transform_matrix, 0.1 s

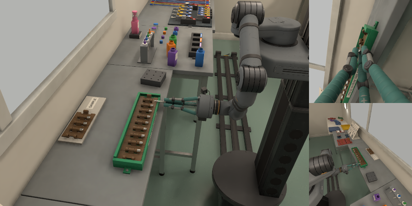R 496 201 31, 100 2 1, 2 -87 -49, 10. Base. Camera 380 1144 721, 14 -79 -59, -98 -18 0
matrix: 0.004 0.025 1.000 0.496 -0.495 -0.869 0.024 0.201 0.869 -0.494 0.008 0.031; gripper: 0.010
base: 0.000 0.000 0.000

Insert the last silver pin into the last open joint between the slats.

matrix: 0.006 0.026 1.000 0.502 -0.495 -0.869 0.025 0.201 0.869 -0.495 0.007 0.031; gripper: 0.000
